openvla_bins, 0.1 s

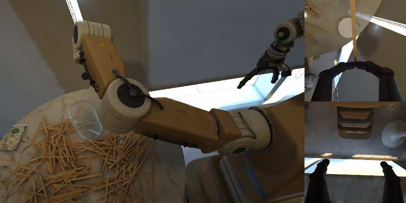R 426 -74 750, 2 60 80, -98 16 -10, 126, tips 0 -74 146, 0 74 147. L -138 -110 735, 19 13 97, -57 -80 22, 0, tips 0 9 130, 0 -8 131. Camera 728, -1 -60 -80

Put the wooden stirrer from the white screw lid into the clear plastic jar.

128 128 128 128 128 128 255 128 128 128 128 128 128 119 126 112 143 134 111 0 128 128 128 128 128 128
